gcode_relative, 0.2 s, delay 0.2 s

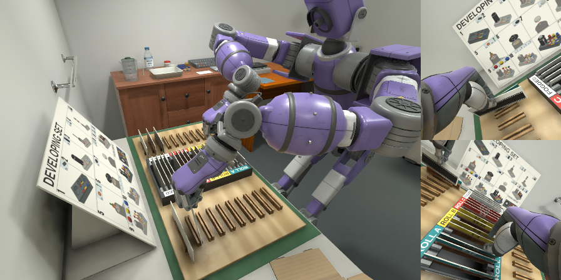R 526 -29 953, 2 1 -100, 99 -13 2, 5, tips 15 32 124, 15 62 125, 7 43 72, -10 40 65. L 708 208 968, 0 0 -100, -100 0 0, 0, tips 15 -42 124, 17 -53 126, 7 -43 68, -10 -41 60. Base. Camera 824 536 1348, -38 -76 -52, -90 44 0

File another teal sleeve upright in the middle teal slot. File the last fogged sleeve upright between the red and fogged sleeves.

T1 G91 G1 X26.8 Y-32.1 Z-1.5 A0.0 B0.2 C1.3 S2.5
T1 M100 (middle) -0.5 0.3 1.1
T2 G91 G1 X-4.8 Y-33.7 Z4.2 A-0.7 B-0.7 C1.4 S0.0
T2 M100 (middle) 0.0 0.0 -0.9
T2 M100 (ring) 0.0 -1.0 -1.4
